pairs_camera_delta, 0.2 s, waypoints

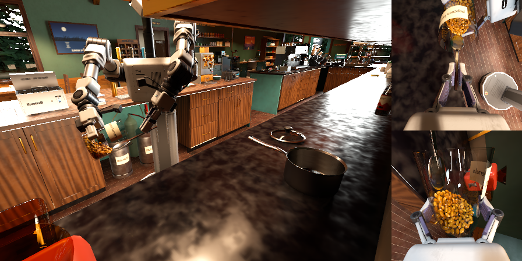R -294 48 571, 49 73 -47, 2 -56 -83, 88. L -170 -10 627, -55 84 4, -46 -35 82, 7. Camera 434, -2 -92 -39

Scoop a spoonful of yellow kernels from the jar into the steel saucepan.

R: position x=+0 y=+0 z=+0 grip=-10 | L: position x=-15 y=+7 z=-6 rotation rx=-0.2 ry=-0.1 rz=+0.1 grip=-7
